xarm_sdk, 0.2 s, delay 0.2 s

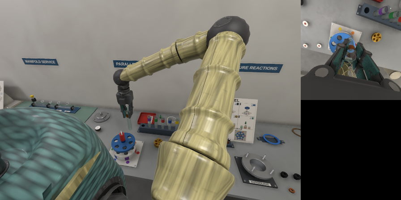R 604 120 278, 1 -1 -100, 13 -99 1, 20. Base. Camera 24 -238 789, 79 29 -54, 32 -95 -4
arm.set_servo_cartesian([604.0, 119.6, 277.6, 179.5, -0.2, 7.3])
arm.set_gripper_position(153)
base.move(0.0, 0.0, 0.0)

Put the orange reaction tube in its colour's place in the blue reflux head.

arm.set_servo_cartesian([581.0, 122.6, 273.2, 179.5, 0.2, 7.3])
arm.set_gripper_position(71)
